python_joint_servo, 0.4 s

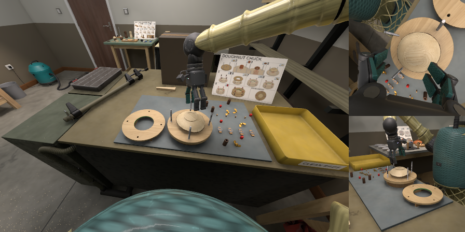R joints 139 22 54 109 -37 -82 129, 566 -26 188, -30 -12 -95, 88 35 -33, 92. Torso joints 463. Camera 132 11 516, 72 10 -69, 13 -99 0
arm.servo_j([2.420, 0.392, 0.939, 1.908, -0.638, -1.437, 2.243])
arm.gripper.move(0.092)
torso.move(0.463)

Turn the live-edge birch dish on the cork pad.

arm.servo_j([2.429, 0.478, 0.996, 2.111, -0.934, -1.160, 2.074])
